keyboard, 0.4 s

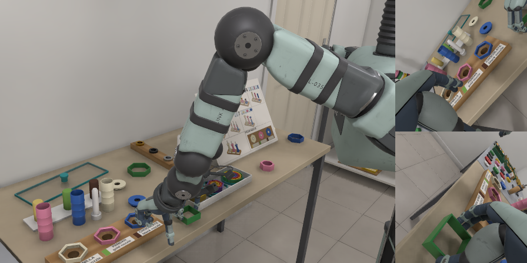R 5 646 957, 0 100 0, -72 -1 -70, 50, tips 13 6 105, 20 69 105, 5 69 105, -8 34 50. L -65 535 712, 1 100 1, 73 0 -69, 81, tips 12 9 104, 20 -87 105, 5 -88 105, -8 -34 55. Base. Camera 681, 2 38 93, 100 -5 0

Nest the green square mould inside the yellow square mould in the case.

R> d2 r30 w9 e13 x15 ring 0 1 -1
